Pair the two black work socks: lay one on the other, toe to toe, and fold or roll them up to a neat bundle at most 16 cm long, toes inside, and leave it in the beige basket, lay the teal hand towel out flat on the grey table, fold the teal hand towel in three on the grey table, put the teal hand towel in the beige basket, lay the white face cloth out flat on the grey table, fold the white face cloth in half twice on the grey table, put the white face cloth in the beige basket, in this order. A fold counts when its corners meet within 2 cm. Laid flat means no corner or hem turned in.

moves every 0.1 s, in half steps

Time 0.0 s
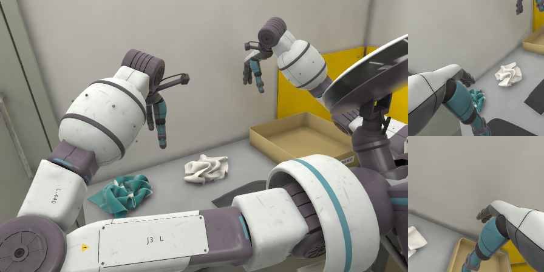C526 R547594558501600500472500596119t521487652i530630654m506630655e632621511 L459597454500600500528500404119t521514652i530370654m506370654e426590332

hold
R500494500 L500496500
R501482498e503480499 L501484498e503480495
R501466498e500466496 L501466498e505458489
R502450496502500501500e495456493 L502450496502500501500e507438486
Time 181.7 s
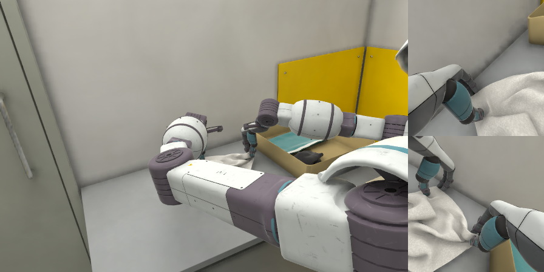C526 R540665540500600500466500594000t523544654i530565656m506562653e657622474 L484673543500600500515500401046t521476653i529409654m506409655e475602404

hold
hold
hold
L501506498t500499500i500501500m500502500
L500506496t500496500i500505500m500505500
L501506494m500505500
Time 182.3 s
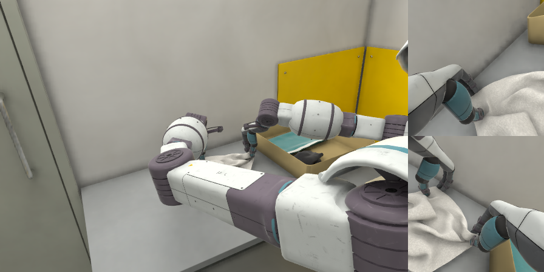C526 R540665540500600500466500594000t523544654i530565656m506562653e657622474 L484673543500600500515500401043t521474653i529410654m506411655e475603404

L499506493t500496500i500505500m500505500
L501506494t500497500i500505500m500505500
L501506494t500497500i500505500m500505500
L499506493t500497500i500505500m500505500
L499506493t501497500i500505500m500505500
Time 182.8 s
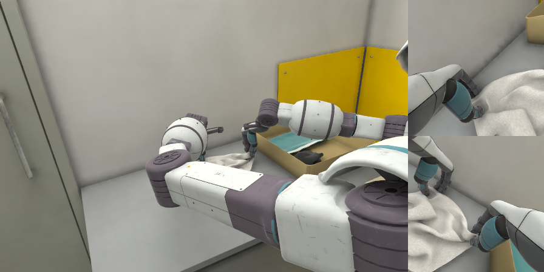C526 R540665540500600500466500594000t523544654i530565656m506562653e657622474 L485673541500600500515500401030t521469653i529418655m506419655e473603403

L500504491t500497501i500505500m500505500
L500504491i500505500m500505500
L500506491t500497501i500505500m500505500
L501506494t500496500i500505500m500505500
L501506494t500496500i500505500m500505500
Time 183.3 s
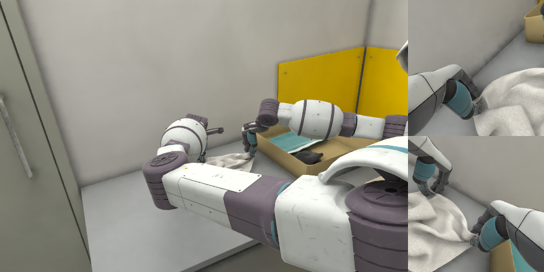C526 R540665540500600500466500594000t523544654i530565656m506562653e657622474 L485673540500600500515500401016t521462653i529425655m506426655e472603401

L501506494t500496500i500505500m500505500
L500506491t500496500i500505500m500505500
L500506491t500496500i500506500m500505500
L499506493t500496500i501506500m500506500
L499506493t500496500i500507499m500506499
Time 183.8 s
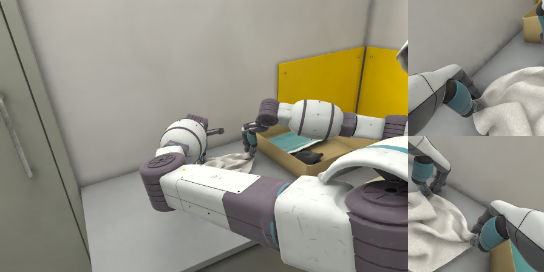C526 R540665540500600500466500594000t523544654i530565656m506562653e657622474 L485673538500600500515500401004t521457653i530432655m506433655e471603400

Lt500495500i500508499m500506499
Lt501493498i500507498m500504498
L499508497500500500500t502480493i499515494m501508496
L499506497t504467487i499523490m501513494
L501498498t504463484i498525488m501514493
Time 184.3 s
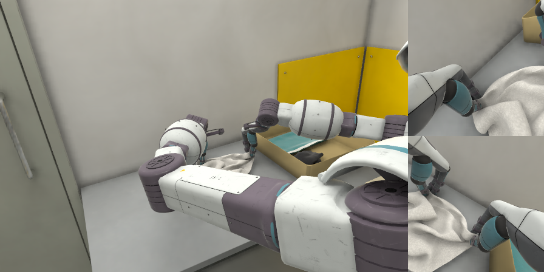C526 R540665540500600500466500594000t523544654i530565656m506562653e657622474 L485673538500600500515500401001t521456653i529435655m506436655e470603399

L500488500t505464485
L500480500
L500476500i498524489
L500484500
hold
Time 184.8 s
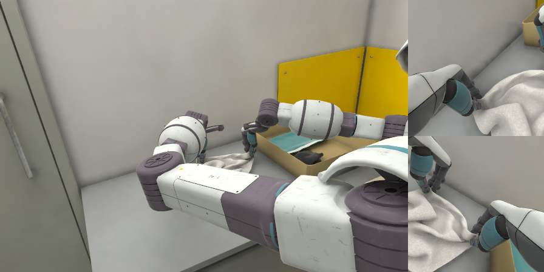C526 R540665540500600500466500594000t523544654i530565656m506562653e657622474 L485669538500600500515500401000t521456653i531436655m505436655e469602399

L500500500t505464485
hold
Li497524489
hold
hold
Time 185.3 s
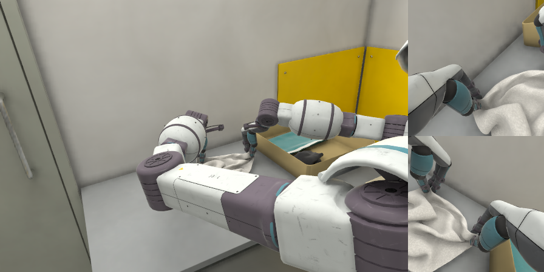C526 R540665540500600500466500594000t523544654i530565656m506562653e657622474 L485669538500600500515500401000t521456654i532437655m505436655e469602399

R499484493500498500500 L499484484500498500500m502513493e483484485
R497468483500496500500 L497464465500494500500
R496444471500494500500 L495438442500492500500
R495432460500494500500 L496428427500490500500
R493424459500494500500e506472510 L495418420500490500500m499514493
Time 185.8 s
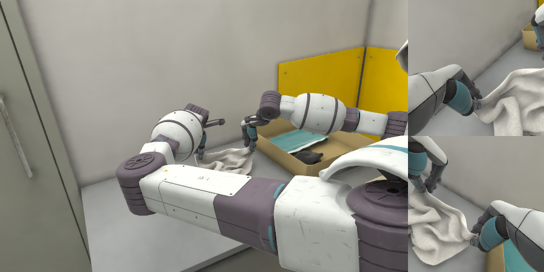C526 R539655535500600500463500593000t523544654i530565656m506562653e659619475 L484659528499600501520501402000t521455654i532437655m508436655e460596390

R494428457500494500500e504470511 L496420418498490499500
R494430453498494499500e502472510 L496422418496490498500
R494430448498494499500e500474509 L497426416496490498500i496524489
R493432441498494499500 L496426413498492499500
R492432438498494499500 L495428411498492499500t505463485e463466431
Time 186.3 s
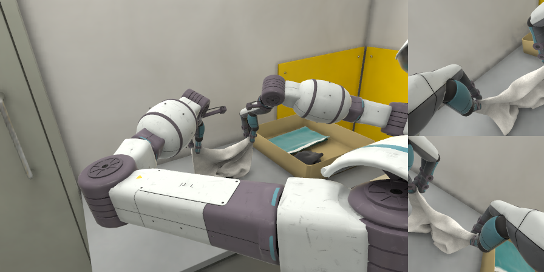C526 R537636520500600500458499591000t523544654i530565656m506561653e659612478 L483638504499600501529501404000t520456654i531437655m505437655e448588373

R491434431 L494430408498494499500e465464430
R490436429498496499500 L494432408496494498500t505462484e468464429
R491440427 L495436406496494498500i497525489m502514493e470468425
R491438427499496497500 L495434406e475470428
R491438422 L493436405498496499500e477472424
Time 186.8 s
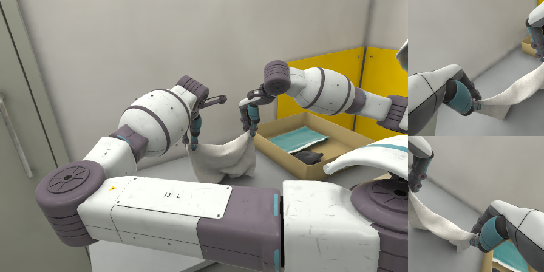C526 R535622504500600500456500590000t523544654i530565656m506561653e656607479 L482622483499600501534501406000t519456654i530438655m504437656e440580354

R490438420498496499500 L492436403498496499500e479472421
R491444413 L493442401496496498500e481476417
R491446413e468470507 L493442401e485476417
R491448409499498497500e474436512 L493446401496498498500e486478415
R491452409e483404516 L490452402e489482414
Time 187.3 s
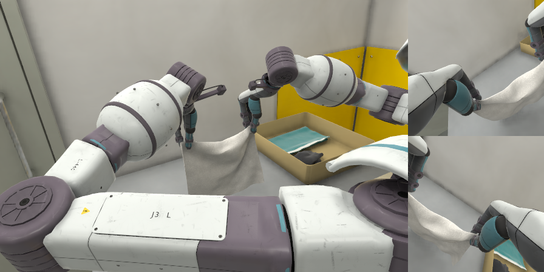C526 R533608483499600500454500589000t523544654i530565656m506561653e650599481 L480607459500600501536501407000t519456654i530437655m503437656e435574332

R494460421e490402515 L492460416498498499500e496486427
R496470440e491422509 L495470437
R498484468e496456505 L498484468
L498496490
hold
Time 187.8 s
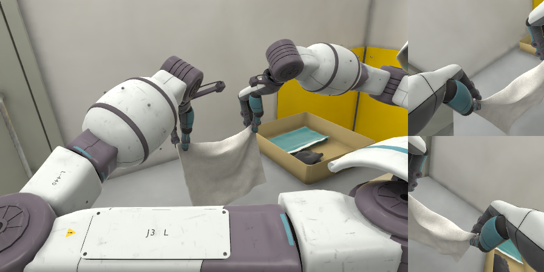C526 R532601470500600500454500589000t523544654i530565656m506561653e648583483 L478601445500600501537501407000t519456654i530438655m503437656e435572320

hold
hold
hold
hold
R500500500 L500498500
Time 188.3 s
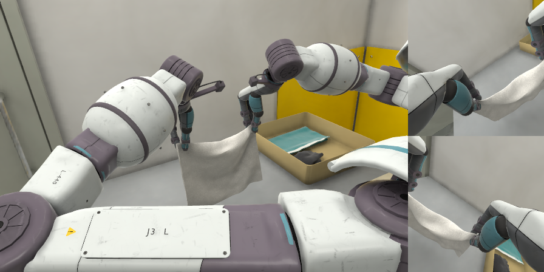C526 R532601470500600500454500589000t523544654i530565656m506561653e648583483 L478601445500600500537500407000t519456654i530438655m503437656e435572320

R500500500 L500498500
hold
hold
hold
hold
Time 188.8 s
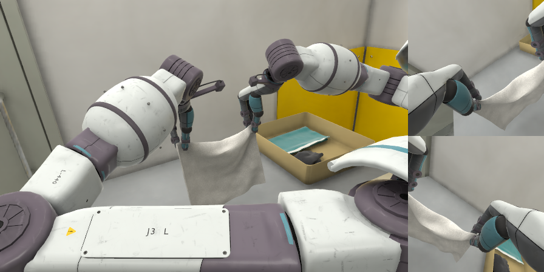C526 R532601470500600500454500589000t523544654i530565656m506561653e648583483 L478601445500600500537500407000t519456654i530438655m503437656e435572320

hold
hold
hold
hold
hold
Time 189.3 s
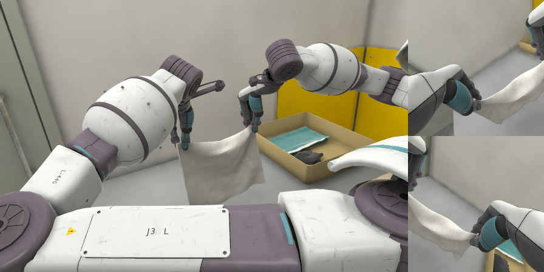C526 R532601470500600500454500589000t523544654i530565656m506561653e648583483 L478601445500600500537500407000t519456654i530438655m503437656e435572320

hold
hold
hold
hold
hold
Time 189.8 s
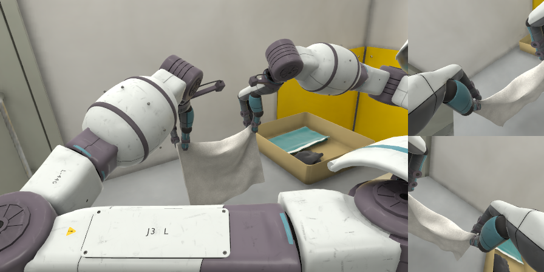C526 R532601470500600500454500589000t523544654i530565656m506561653e648583483 L478601445500600500537500407000t519456654i530438655m503437656e435572320

hold
hold
hold
hold
hold
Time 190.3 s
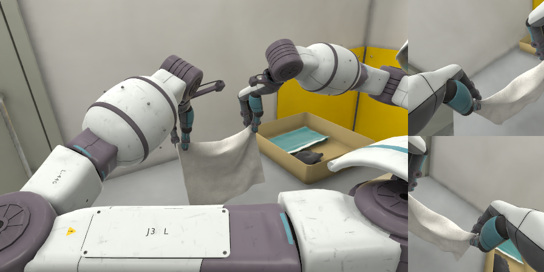C526 R532601470500600500454500589000t523544654i530565656m506561653e648583483 L478601445500600500537500407000t519456654i530438655m503437656e435572320

hold
hold
hold
hold
hold
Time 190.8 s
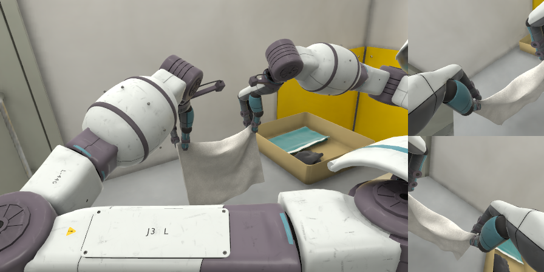C526 R532601470500600500454500589000t523544654i530565656m506561653e648583483 L478601445500600500537500407000t519456654i530438655m503437656e435572320

hold
hold
R500524500 L500524500
R497548505 L496548507
R487570527 L486568529
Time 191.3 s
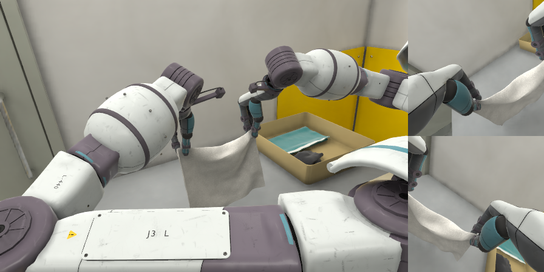C526 R532607470500600500454500589000t523544654i530565656m506561653e648586483 L478607446500600500537500407000t519456654i530438655m503437656e435573320

R474570552 L474570554
R468570571e502530496 L466572570
R465566576e502526496 L463568575e503518548
R465562576e497526496 L465562576
R466564575501500503500e495528496 L466560575
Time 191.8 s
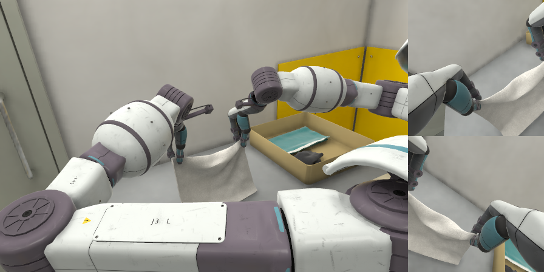C526 R524624488501600499454501589000t523544654i530565656m506561653e648593482 L470624463501600499537499407000t519456654i530438655m503437656e435579331

R466564575 L464564574
R464566574 L464566574
R465572572 L465572572
R467574568e481530493 L466572570
R470576566e481528493 L467574566e514526549
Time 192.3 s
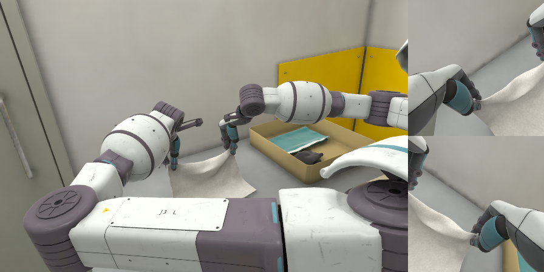C526 R516640505501600499454501589000t523544654i530565656m506561653e643601481 L462640480501600499537499407000t519456654i530438655m503437656e438586344

R470576561505500504500e479530492 L472578562504500502500e514528545
R473582556506500505500e483538489 L474582558507500504500e515534538
R474588552510500507500e486542488 L474586552511500505500e515542529
R476586549515500510500e491544487 L474584548518498509500e513546520
R479578543521500512500e498546486 L476578544524498510500e512548508
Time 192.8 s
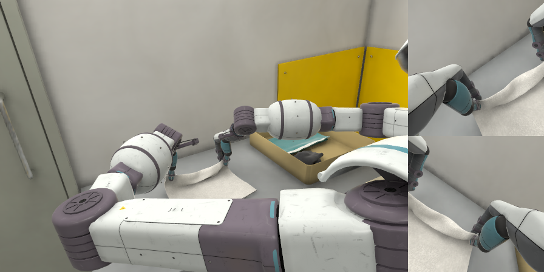C526 R509663520497600506454493588000t523544654i530565656m506561653e638610478 L455662495497600507537508407000t519456654i530438655m503437656e442595354

R486550529524500514500t503536485 L485552531524500510500
R493524514521498512500 L493524514522500509500
R496506503513498509500
L500500500507500504500
hold
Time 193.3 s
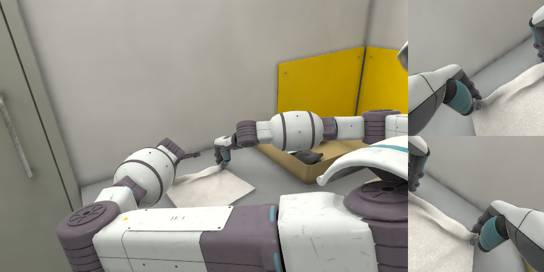C526 R507667524490598518454479586000t523544654i530565656m506561653e640616476 L453667499492598519536521409000t519456654i530437655m503437656e442601353

hold
hold
R500498500
hold
R501498503
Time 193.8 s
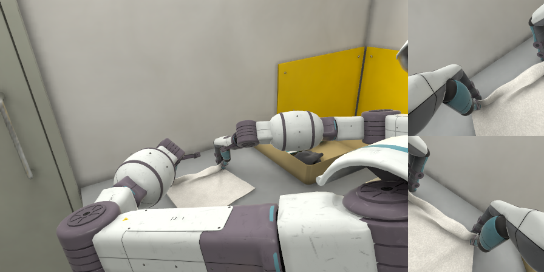C526 R507667524490598518454479586000t523544654i530565656m506561653e640616476 L453667499492598519536521409000t519456654i530437655m503437656e443601353

L499500502
hold
hold
hold
R499500502i498474488 L499500502i498524489m504513493
R498500504t501523490i499485493m500500498 L498500504t505475490i499512494m503504495
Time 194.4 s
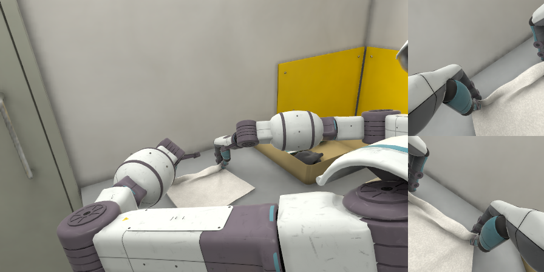C526 R507667524490598518454479586000t523544654i530566656m506562653e640616476 L453667499492598519536521409000t519456654i530438655m505437656e443601353

R497500505t499499498i500508499m500514500 L497500505t503500498i500488501m500484501
R497500505t498482500i499523499m500521501 L497500505t502517499i499476500m500478500
R497500505t499479500i499523499m500526501 L498500504t502522500i499476500m501475499
R498500504t499480501i499521499m500519501 L498500504t501521500i500479498m501484498
R498498504t500492500i500508499m500510500 L497498505t500509500i500491499
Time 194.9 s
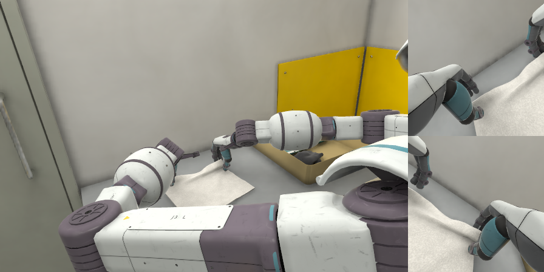C526 R506667526490598518454479586045t521525653i529591654m506590654e639616476 L453667501492598519536521409045t522475653i530410654m506410654e443602354

R498500504t500499500i500502500 L497500505t500501500m500498500
R497500505 L497500505
R497500505 L497500505
R496488509497502496500i500499500 L496490507495500497500i500501500m500501500
R497476512490502493500 L496476509489500495500
